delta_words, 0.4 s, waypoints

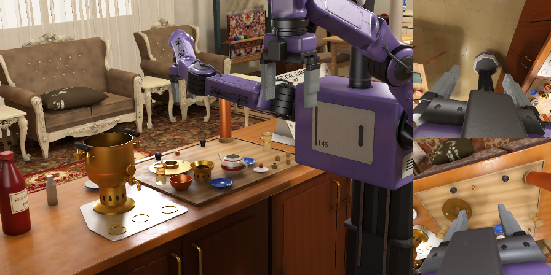R -105 519 2222, 0 100 0, 77 0 64, 66. L 153 275 1143, 0 100 0, -68 0 73, 94. Base. Camera 1684, -1 29 96, 100 3 0

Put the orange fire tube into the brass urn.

R right 0 L near 1 B386500500
